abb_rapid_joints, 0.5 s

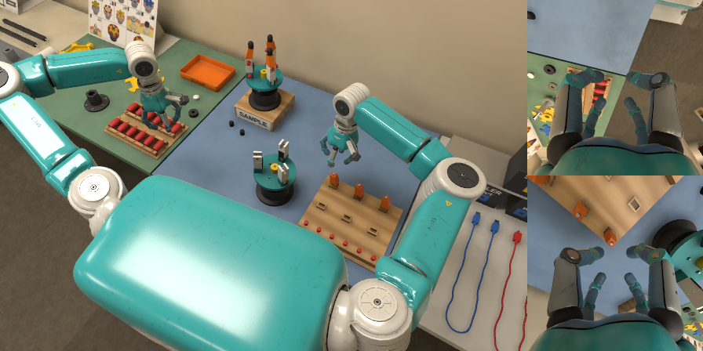R joints 84 35 -69 84 89 -92 -16, 499 -102 160, 0 1 -100, 16 99 1, 45, tips 0 -29 123, 30 0 123, 0 30 123, -29 0 123. L joints 98 96 -91 121 -74 82 -84, 368 387 225, 0 0 -100, -60 -80 0, 44, tips 0 29 123, 29 0 123, 0 -29 123, -29 0 123. Torso joints 438. Base. Camera -127 -173 932, 51 25 -82, 42 -91 -2
T_ROB_R: MoveAbsJ [84.4,35.5,-68.6,84.0,88.9,-92.4,-16.0], vmax, fine, tool0;
T_ROB_R: g_MoveTo 45.4;
T_ROB_R: Set_thumb [0.0,-29.2,123.0];
T_ROB_R: Set_index [29.6,0.0,122.9];
T_ROB_R: Set_middle [0.0,29.6,122.9];
T_ROB_R: Set_ring [-29.1,0.0,123.2];
T_ROB_L: MoveAbsJ [97.9,96.2,-90.7,121.4,-73.7,82.3,-84.2], vmax, fine, tool0;
T_ROB_L: g_MoveTo 44.3;
T_ROB_L: Set_thumb [0.0,28.8,122.8];
T_ROB_L: Set_index [29.2,0.0,123.3];
T_ROB_L: Set_middle [0.0,-28.9,122.8];
T_ROB_L: Set_ring [-28.8,0.0,122.8];
Set_torso [437.7];
Set_base [0.0,0.0,0.0];

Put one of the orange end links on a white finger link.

T_ROB_R: MoveAbsJ [79.7,34.2,-73.1,81.8,85.1,-85.7,-19.7], vmax, fine, tool0;
T_ROB_R: g_MoveTo 45.6;
T_ROB_R: Set_thumb [0.0,-29.3,122.9];
T_ROB_R: Set_index [29.7,0.0,122.9];
T_ROB_R: Set_middle [0.0,29.7,122.8];
T_ROB_R: Set_ring [-28.9,0.0,123.3];
T_ROB_L: MoveAbsJ [98.2,96.3,-90.5,121.3,-73.4,82.7,-84.2], vmax, fine, tool0;
T_ROB_L: g_MoveTo 44.5;
T_ROB_L: Set_thumb [0.0,28.9,122.8];
T_ROB_L: Set_index [28.9,0.0,123.1];
T_ROB_L: Set_middle [0.0,-29.0,122.7];
T_ROB_L: Set_ring [-28.9,0.0,122.7];
Set_torso [435.2];
